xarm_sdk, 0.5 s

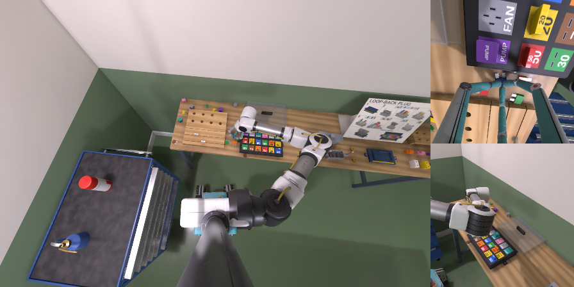R 508 -150 15, 0 17 -99, -87 48 8, 4, tips 0 -9 199, 7 4 199, -8 5 199. Base. Camera 36 -8 1084, 36 0 -93, -1 -100 0
arm.set_servo_cartesian([507.5, -150.0, 15.0, 175.2, 8.6, -119.8])
arm.set_gripper_position(21)
arm.move_thumb(0.0, -8.5, 198.9)
arm.move_index(7.0, 4.2, 198.9)
arm.move_middle(-7.8, 4.5, 199.2)
base.move(0.0, 0.0, 0.0)

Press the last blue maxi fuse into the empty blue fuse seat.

arm.set_servo_cartesian([505.5, -153.0, 26.1, 174.9, 8.3, -119.9])
arm.set_gripper_position(37)
arm.move_thumb(0.0, -9.7, 199.6)
arm.move_index(9.2, 4.9, 199.6)
arm.move_middle(-7.8, 4.6, 199.2)
base.move(-0.1, -0.1, 0.0)
